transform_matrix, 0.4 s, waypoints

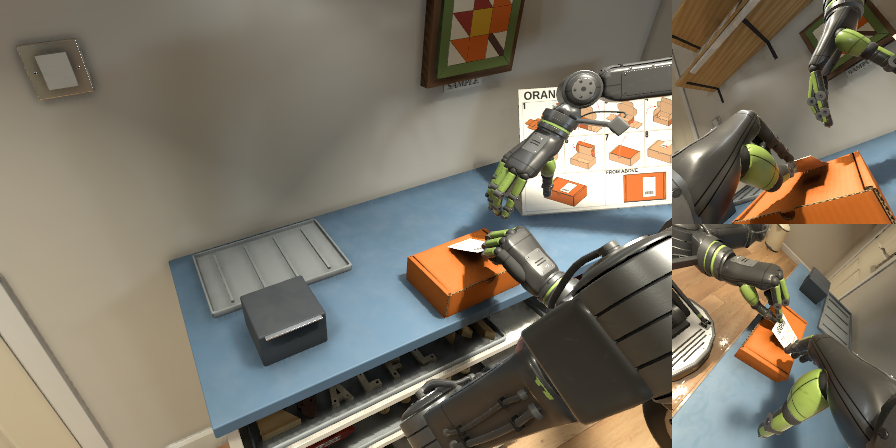R 455 -123 140, 0 -9 -100, -3 100 -9, 96, tips 15 -12 123, 21 106 124, 4 107 126, -13 107 122, -28 104 102. L 406 6 111, 87 5 -49, -48 -18 -86, 0, tips 16 -33 123, 18 -44 123, 6 -45 63, -10 -43 56, -22 -42 51. Base. Camera -57 514 620, 75 -33 -58, -42 -91 -4
right matrix: -0.999 -0.032 0.004 0.455 -0.032 0.996 -0.085 -0.123 -0.001 -0.085 -0.996 0.140; gripper: 0.096; thumb: 0.015 -0.012 0.123; index: 0.021 0.106 0.124; middle: 0.004 0.107 0.126; ring: -0.013 0.107 0.122; little: -0.028 0.104 0.102
left matrix: 0.129 -0.477 0.869 0.406 -0.983 -0.176 0.049 0.006 0.130 -0.861 -0.492 0.111; gripper: 0.000; thumb: 0.016 -0.033 0.123; index: 0.018 -0.044 0.123; middle: 0.006 -0.045 0.063; ring: -0.010 -0.043 0.056; little: -0.022 -0.042 0.051
base: 0.000 0.000 0.000

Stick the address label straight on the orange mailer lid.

right matrix: -0.999 -0.032 0.004 0.455 -0.032 0.996 -0.086 -0.123 -0.001 -0.086 -0.996 0.140; index: 0.021 0.106 0.125; middle: 0.004 0.106 0.125
left matrix: 0.130 -0.478 0.869 0.397 -0.983 -0.176 0.050 0.005 0.129 -0.860 -0.493 0.093; thumb: 0.017 -0.043 0.120; index: 0.020 -0.035 0.119; ring: -0.010 -0.042 0.056; little: -0.021 -0.041 0.052
